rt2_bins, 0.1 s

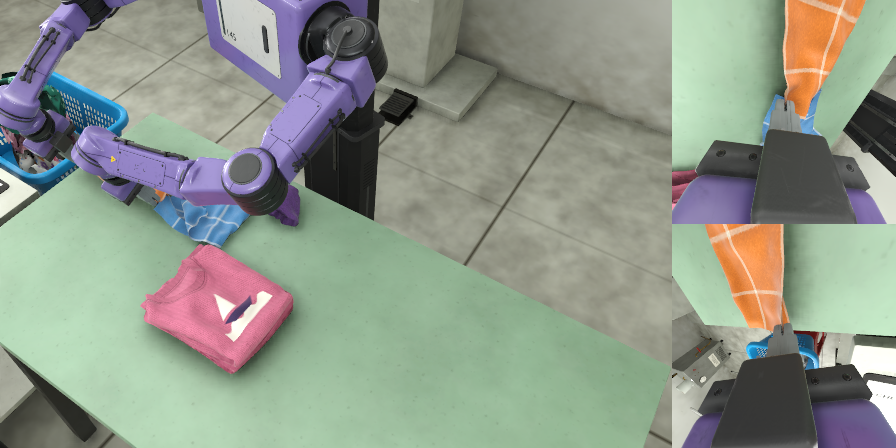R 470 -254 855, -35 -9 -93, 90 25 -36, 2. L 409 -28 855, -34 -9 -93, -90 -24 36, 2. Base. Camera 720 919 1835, -43 -48 -76, -74 67 0

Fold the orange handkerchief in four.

0 131 129 125 127 132 128 255 132 129 125 127 131 128 255 128 128 128
